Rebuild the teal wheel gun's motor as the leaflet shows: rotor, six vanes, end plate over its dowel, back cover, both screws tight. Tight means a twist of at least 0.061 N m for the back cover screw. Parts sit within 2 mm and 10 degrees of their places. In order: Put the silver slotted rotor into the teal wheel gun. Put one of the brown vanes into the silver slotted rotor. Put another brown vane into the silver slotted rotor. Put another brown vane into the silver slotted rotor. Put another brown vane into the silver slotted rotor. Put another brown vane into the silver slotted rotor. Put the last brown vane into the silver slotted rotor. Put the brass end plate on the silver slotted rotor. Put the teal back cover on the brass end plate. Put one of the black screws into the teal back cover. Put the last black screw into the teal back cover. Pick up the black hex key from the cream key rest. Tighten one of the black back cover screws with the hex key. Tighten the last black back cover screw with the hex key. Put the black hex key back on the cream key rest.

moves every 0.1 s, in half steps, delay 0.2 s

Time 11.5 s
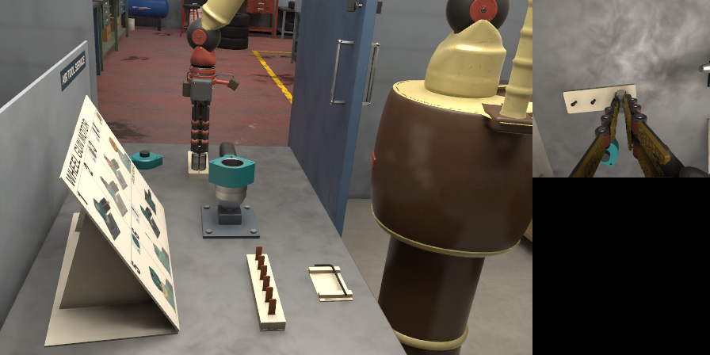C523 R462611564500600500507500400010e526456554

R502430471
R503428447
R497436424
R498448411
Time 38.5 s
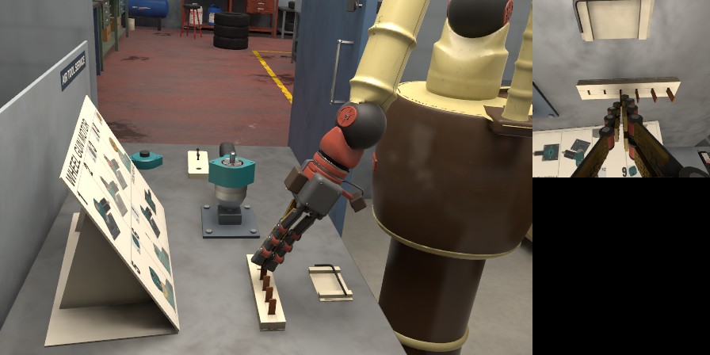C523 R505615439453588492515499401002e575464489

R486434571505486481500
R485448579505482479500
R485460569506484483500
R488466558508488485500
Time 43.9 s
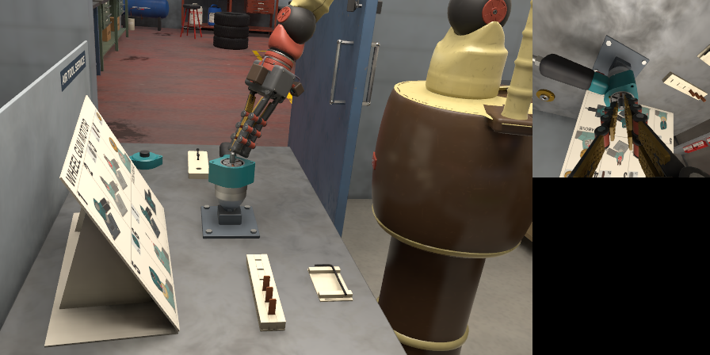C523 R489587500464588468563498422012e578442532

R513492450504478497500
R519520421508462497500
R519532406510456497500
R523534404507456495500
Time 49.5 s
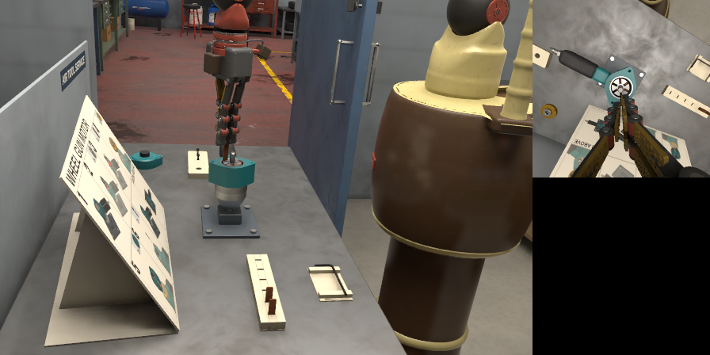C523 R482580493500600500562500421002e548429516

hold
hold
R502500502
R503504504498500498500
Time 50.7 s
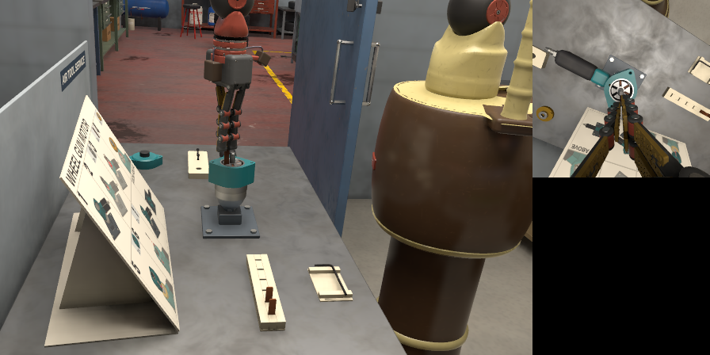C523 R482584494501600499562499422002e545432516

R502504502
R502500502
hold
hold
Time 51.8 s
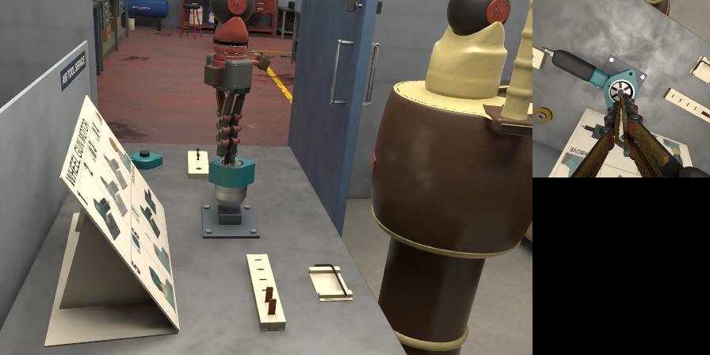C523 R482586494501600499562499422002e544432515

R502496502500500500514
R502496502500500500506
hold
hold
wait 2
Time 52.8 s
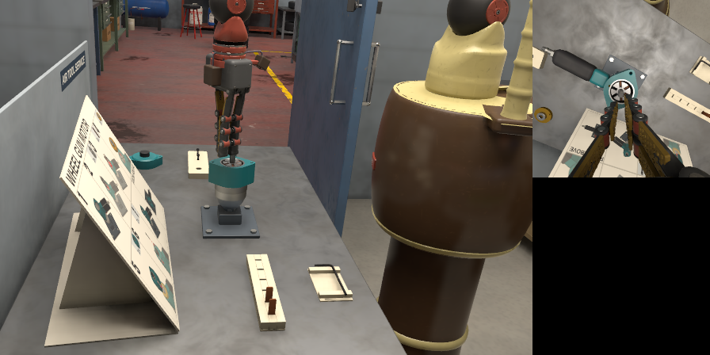C523 R482585494501600499562499422012e544432515

R529520419500518500500
R532532409500520500500
R532534409500520500500
R532534411498518500500
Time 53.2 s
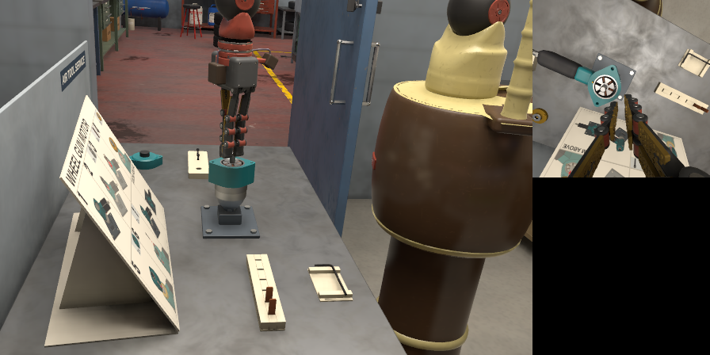C523 R487585481501600499554499416014e547433506

R534532412498520500500
R534532412498520500500
R534534410498520500500
R534536410498520500500
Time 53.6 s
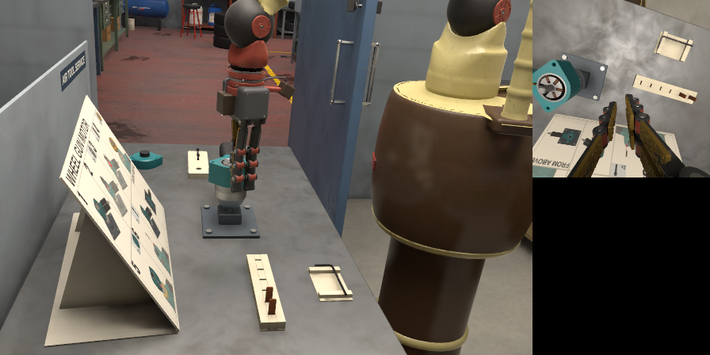C523 R493593461500600500541500409016e547439494

R532534411498520500500
R532532411498520500500
R532532413498518500500
R531534419498518500500
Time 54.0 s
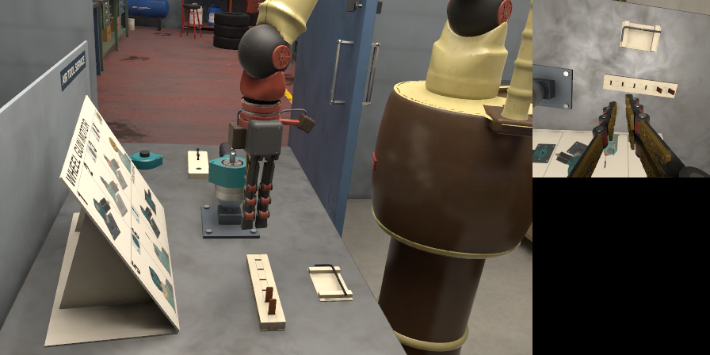C523 R499601443500600500529500404016e548446483

R523536434498516500500
R514538458
R507536481498504500500
R505532495
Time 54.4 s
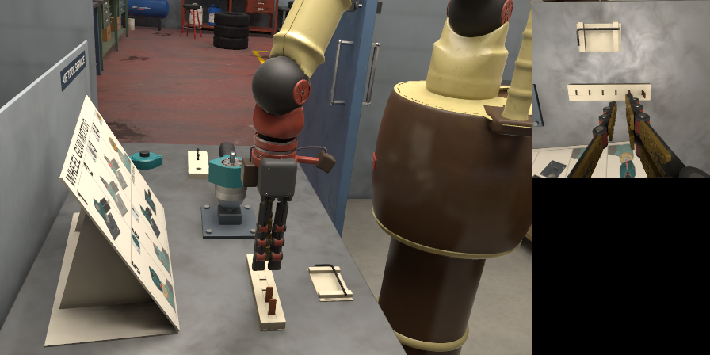C523 R505609426500600501516501401016e550455472

R502522498
hold
hold
hold
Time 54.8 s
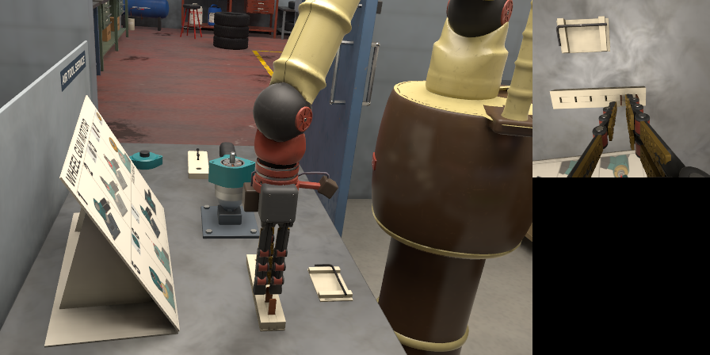C523 R505617423500600501514501401016e549461468

hold
R503500504
R505500503498500500484
hold
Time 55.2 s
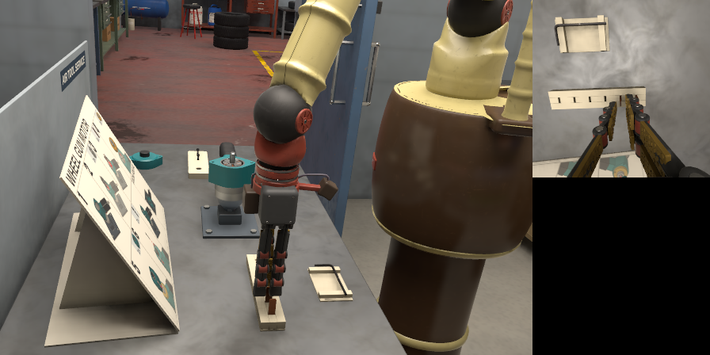C523 R506617422500600500514500401016e549461468

R502496502
hold
hold
hold
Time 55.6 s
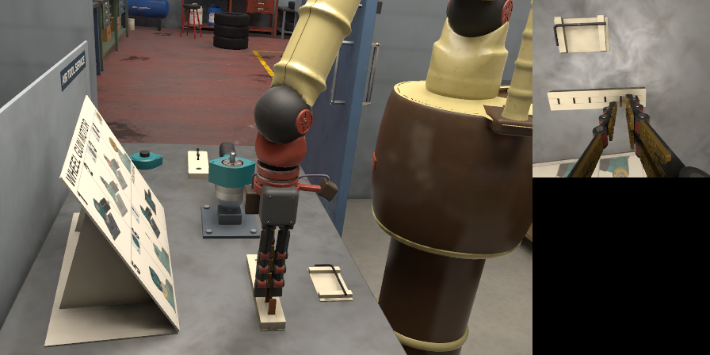C523 R506618423500600500514500401012e549461468

R502492502
R503476504
R501458506500502502500
R497438521500504502500
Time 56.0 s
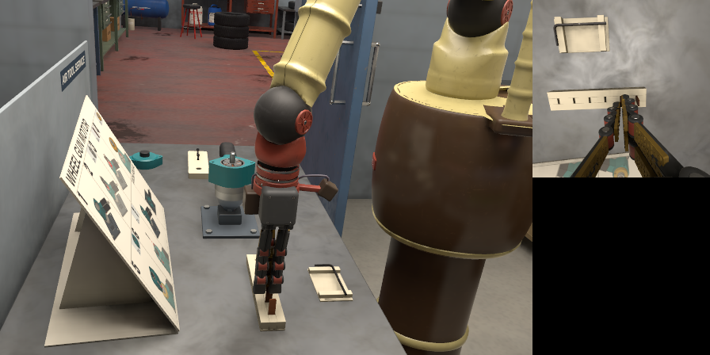C523 R506617423500600500514500401002e549460469

R492428542500508500500
R481434567500512498500
R474446587502516498500
R471452593502518500500
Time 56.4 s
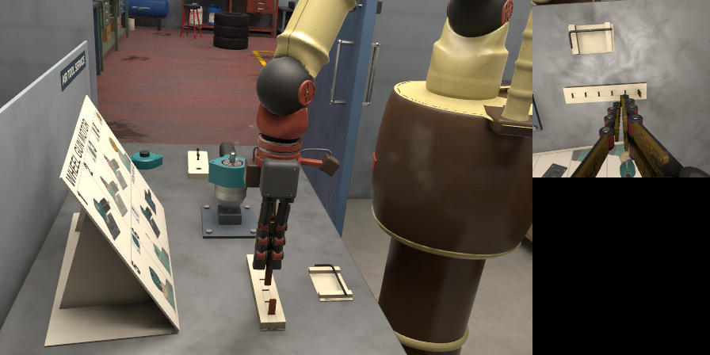C523 R505606427499600499511499401002e551451474

R473452593502520500500
R473452593502520500500
R473452593502518500500
R471454595502518500500
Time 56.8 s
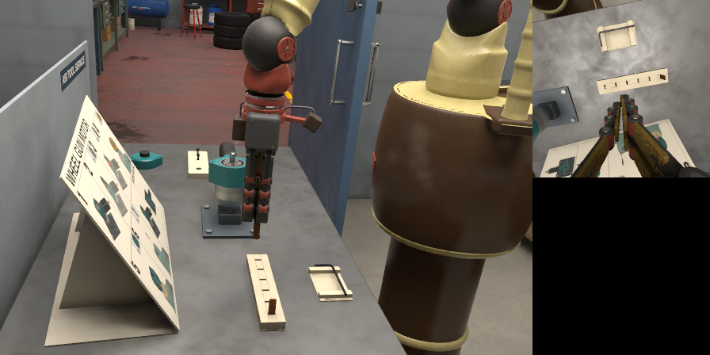C523 R498595446500600499498499400002e550441487

R471458597502518500500
R471460597502518500500
R471462597502520502500
R469462597502520502500
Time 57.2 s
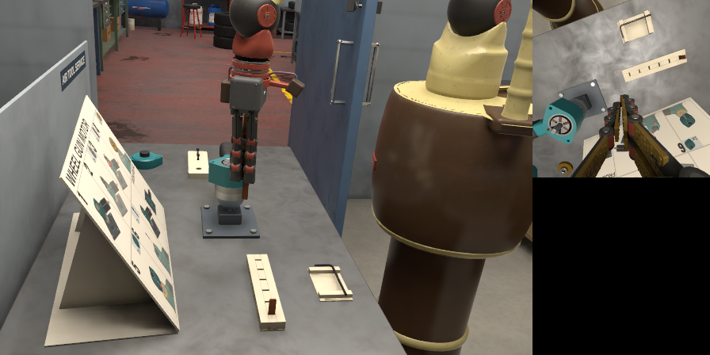C523 R492586466500600499484499401002e550433500

R469466597502518500500
R471470595502518500500
R474480587502516500500
R484502557
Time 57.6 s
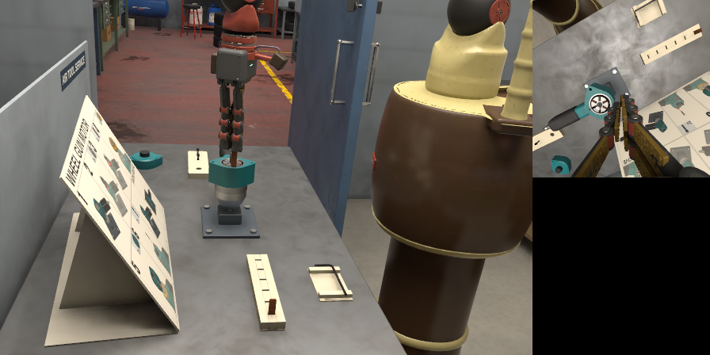C523 R485579487500600499470499405002e550428513

R493520525502504502500
R499518506
R500504500
hold
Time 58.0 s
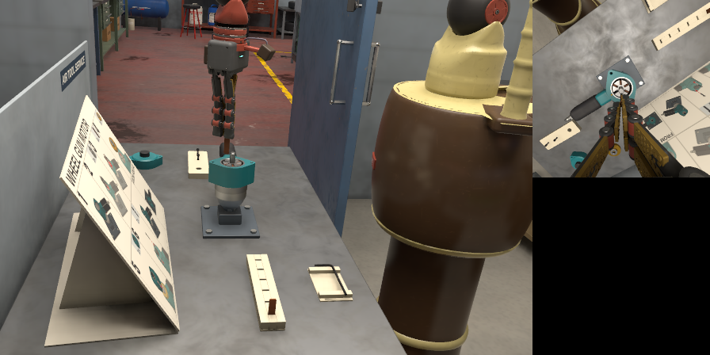C523 R481579500500600500463500407002e548429519

hold
hold
hold
R502498502500498500500
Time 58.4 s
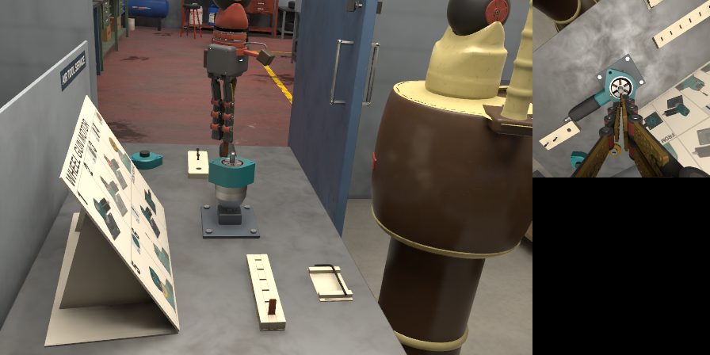C523 R481580500500600500462500407002e547429519

R504502499
R506506499498498500500
R506506501
R505506503
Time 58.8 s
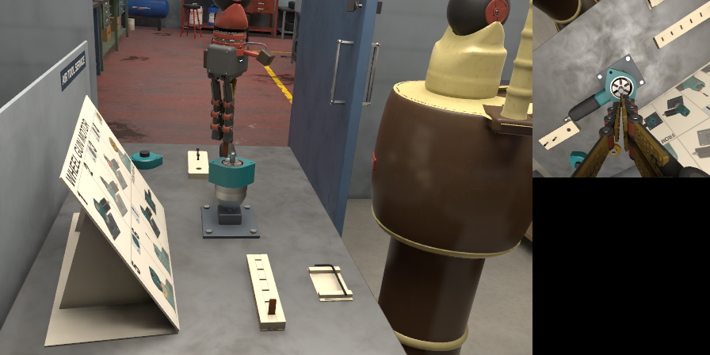C523 R481581499500600500463500407002e547429518

R503506504
R502506502
R502506502
R504506501
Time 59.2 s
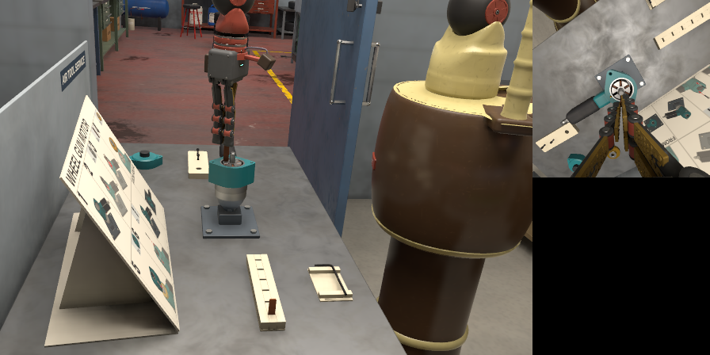C523 R481583499500600499464499407002e546431518

R502506502
R502504502
R502500502500500500500
hold
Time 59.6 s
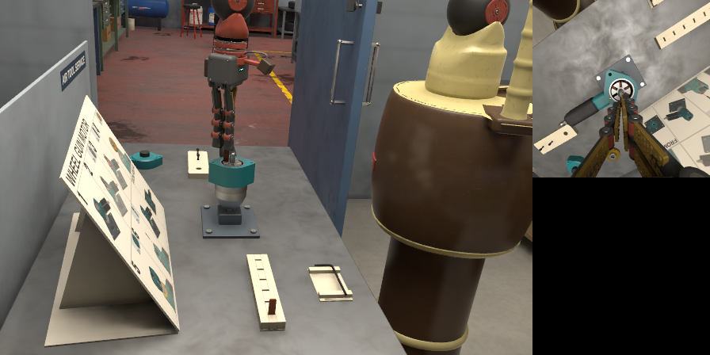C523 R482585499500600499464499407002e545432518

hold
R502496502500500500514
R502496502500500500506
hold
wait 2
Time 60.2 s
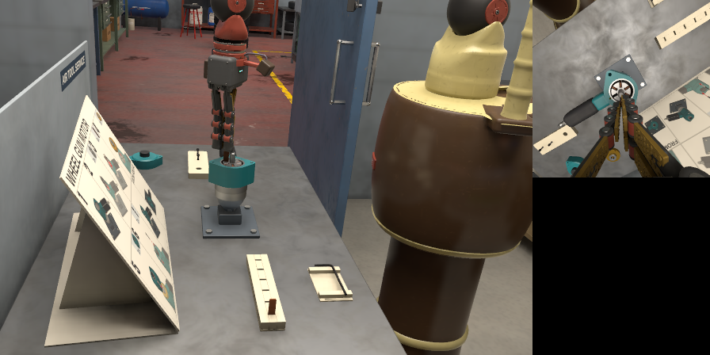C523 R482585499500600500464500407003e545432518

hold
R504486501
R504470499
R509470479500496500504
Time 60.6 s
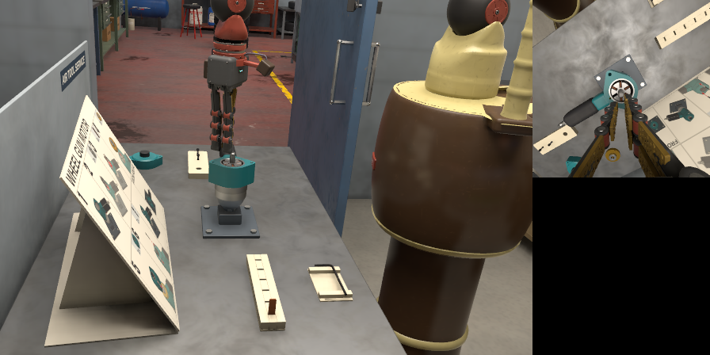C523 R482585499500600500464500407012e545432518

R520494445500490500500
R529518417500486500500
R531528405500484500500
R531530405500484500500
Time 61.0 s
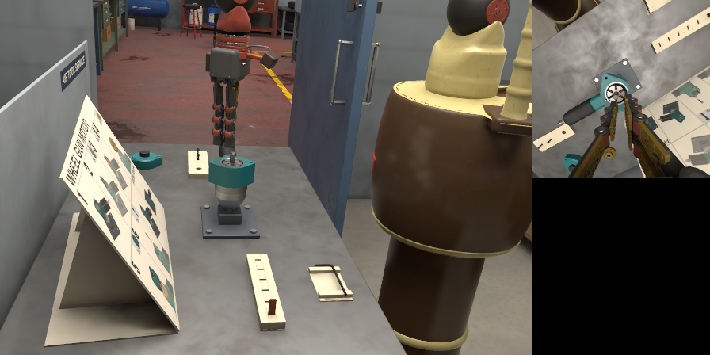C523 R483582494500600500467499406012e548430515

R532530409500484500500
R532530411498482500500
R532528409498482500500
R532528409498484500500
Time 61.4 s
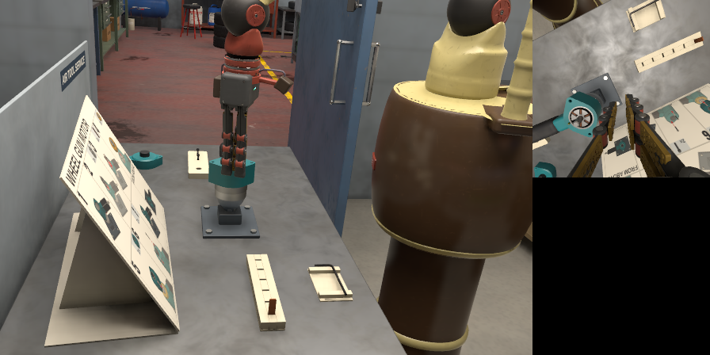C523 R490590470500600501480501402016e548437499

R529530407498484500500
R529530407498484500500
R529530407498482500500
R531528407496482501500
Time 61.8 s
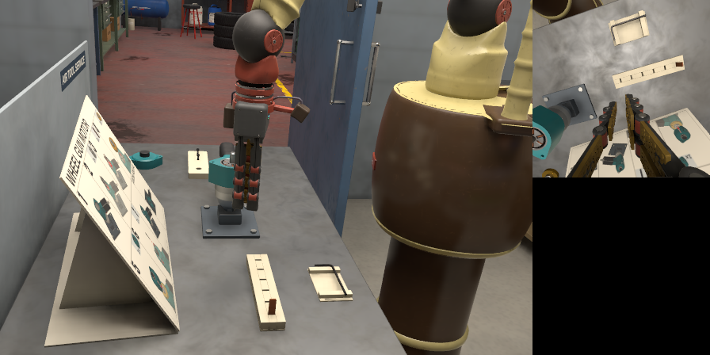C523 R496596452500600501491501400016e548442490

R532528409496484501500
R530530411498484500500
R528532415498484500500
R524534430498488500500
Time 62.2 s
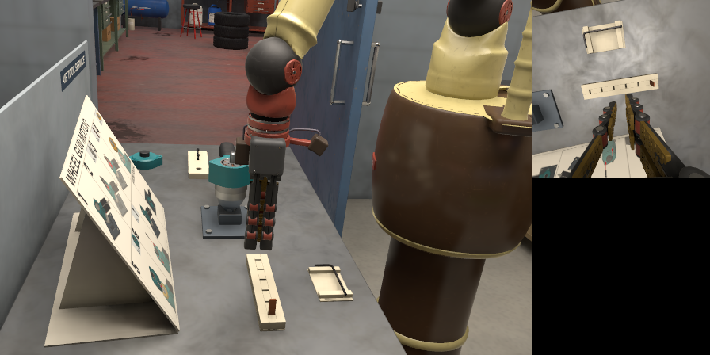C523 R503604429500600501505501400016e551453474

R516534455498492500500
R507534479
R503532493
R502524502
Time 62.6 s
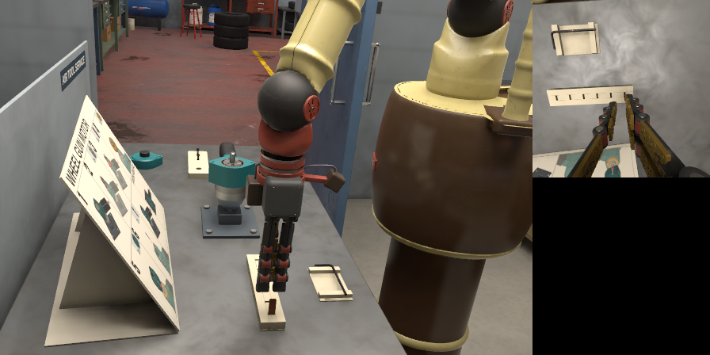C523 R507613415500600501513501401016e552462466

R502508502
hold
hold
hold
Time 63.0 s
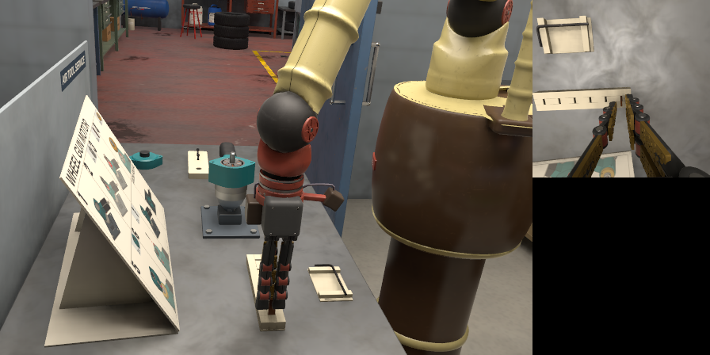C523 R507618415500600500513500401016e551464465

R502496502500500500484
hold
hold
hold
hold
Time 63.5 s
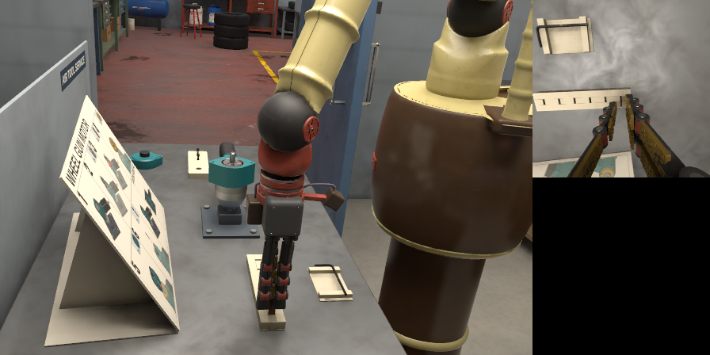C523 R507618415500600500513500401016e551464465

hold
hold
hold
hold
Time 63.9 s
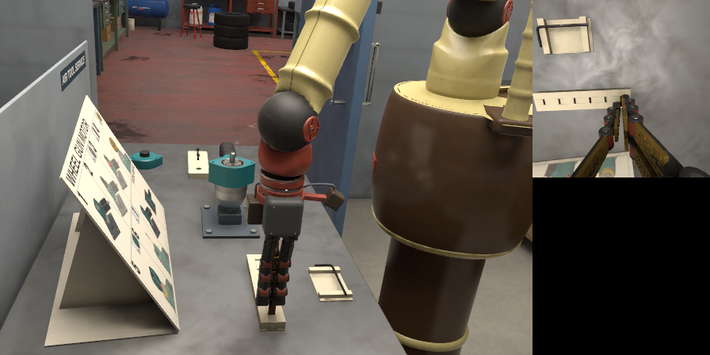C523 R507617415500600500513500401002e551464465

hold
R502486502
R502468502
R500446512500504500500
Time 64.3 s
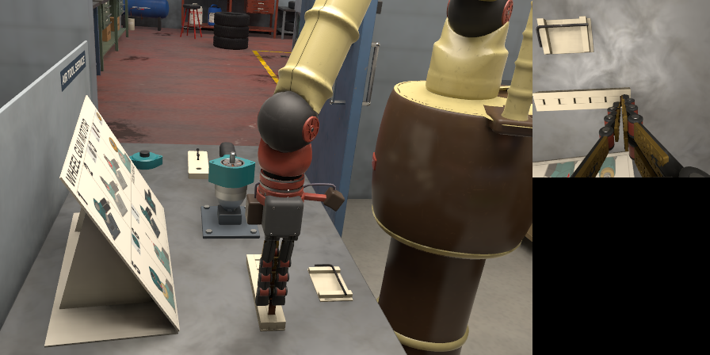C523 R507617415500600500513500401002e551464465

R496430529500512500500
R489430554500526500500
R485438577500540498500
R481446592500548498500
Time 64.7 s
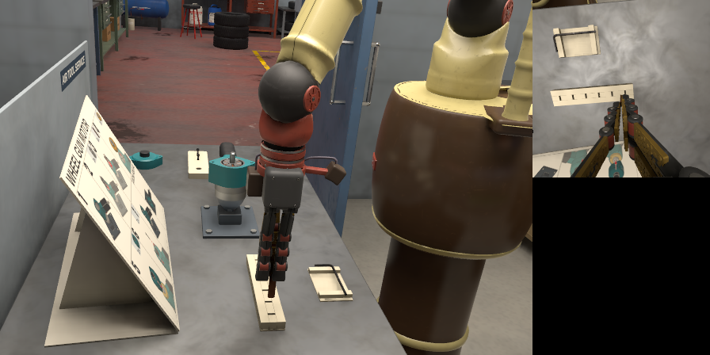C523 R505604421499600500503500400002e553453472

R479450594502550500500
R479450594502550500500
R481450592502550500500
R481452594502550500500
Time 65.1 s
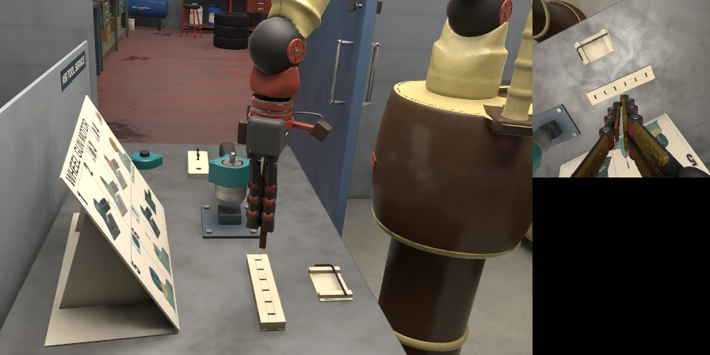C523 R501595438500600499472499404002e553444482

R479456596502548500500
R479460598502550500500
R478464600502550498500
R478468602502550500500
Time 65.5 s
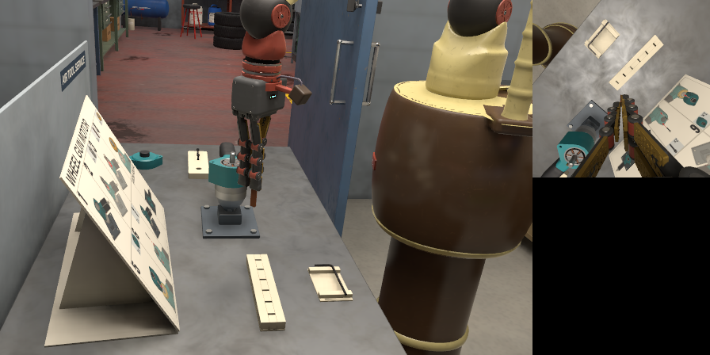C523 R496584460500600499435499424002e553433498

R478472602502550500500
R478474602502550500500
R478476602502550500500
R478480600502548500500
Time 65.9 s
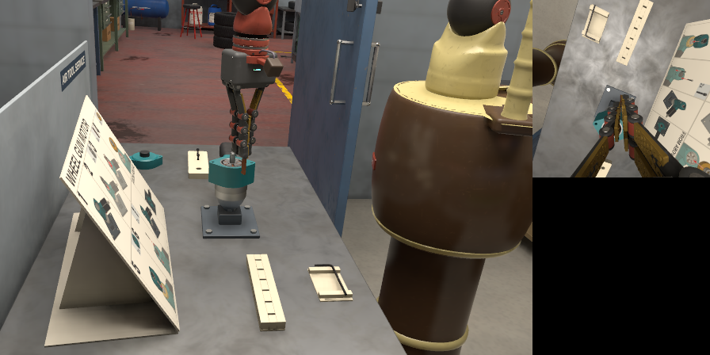C523 R491579479500600499414500449002e554428508

R479486596502546500500
R484500573502534500500
R492520542502516502500
R498524514502504502500
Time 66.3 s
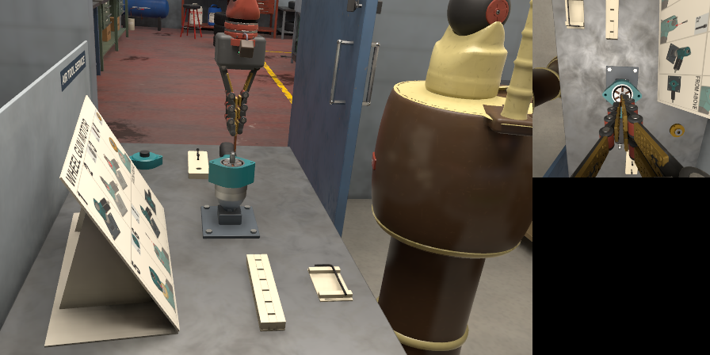C523 R486576501501600499401501484002e553426521

R503512504
Re477498493
hold
hold
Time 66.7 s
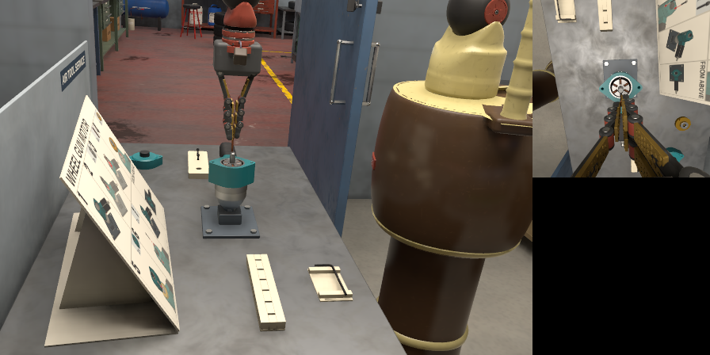C523 R486580503500600500401500486002e551427521

hold
hold
R502498500
R502500498
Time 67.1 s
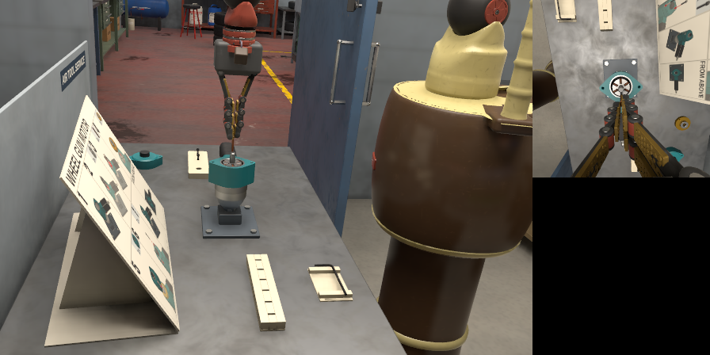C523 R486579503500600500401500486002e550427521

R502504498
R502506498
R504506499
R504504501
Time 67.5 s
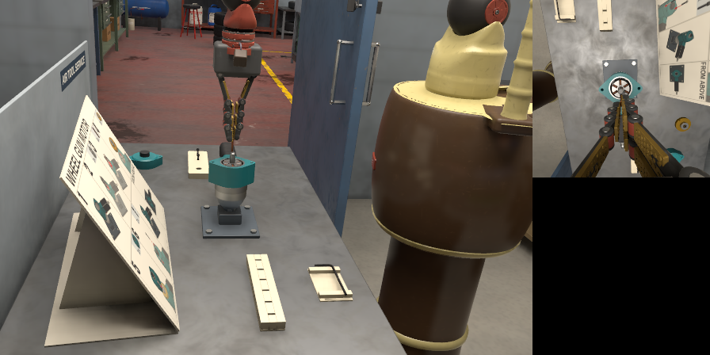C523 R485581503500600500401500486002e550428520

R502506502
R502506502
R502506502
R502506502
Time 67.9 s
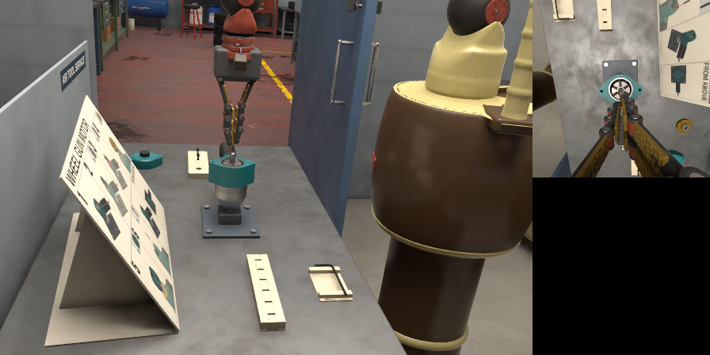C523 R486583502500600500401500486002e548429520

R502508502
R502506502
R502506502
hold
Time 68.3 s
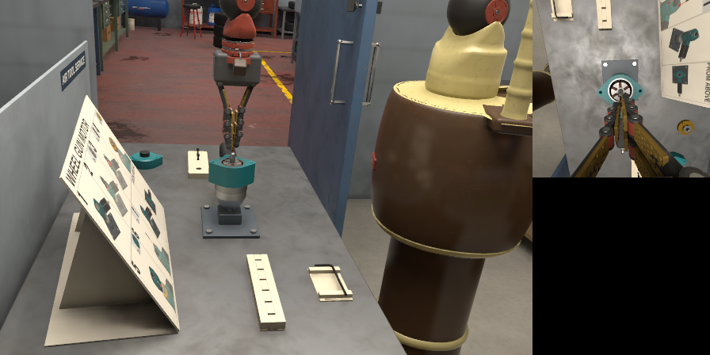C523 R486585502500600500401500486002e547430519

hold
hold
R502496502500500502514
R502496502500500500506
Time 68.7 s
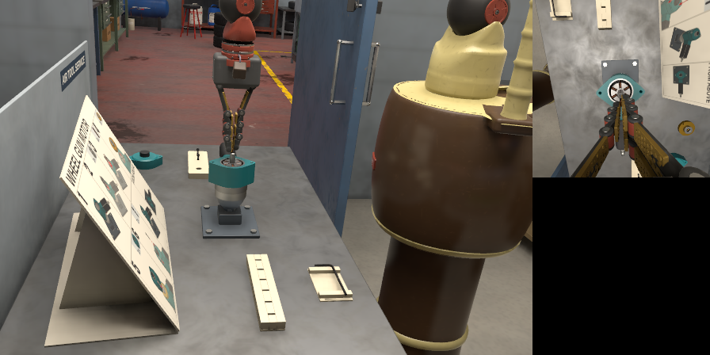C523 R486586502500600500401500486002e547431519

hold
hold
hold
hold
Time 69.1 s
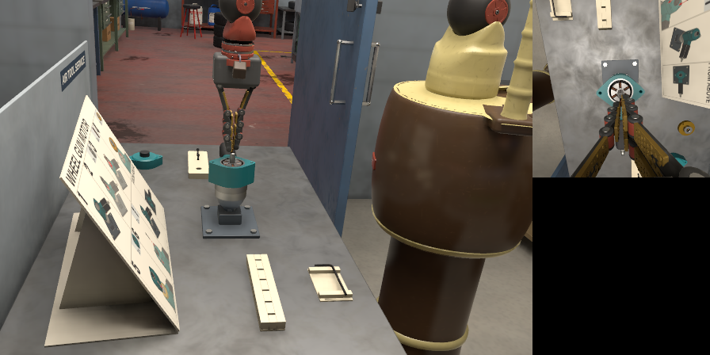C523 R485586502500600500401500486007e547431519

R505494503
R503478506
R500462512500500502536
R488468546500504502500
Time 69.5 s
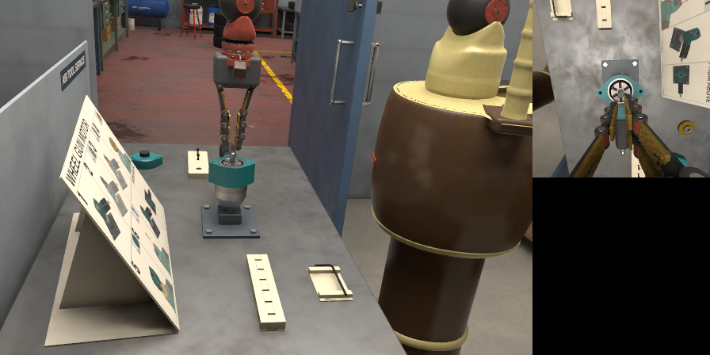C523 R486585502500600500401500486012e547431519

R479488582500508500500
R472502601500510498500
R468506603500510500500
R466506602500510500500
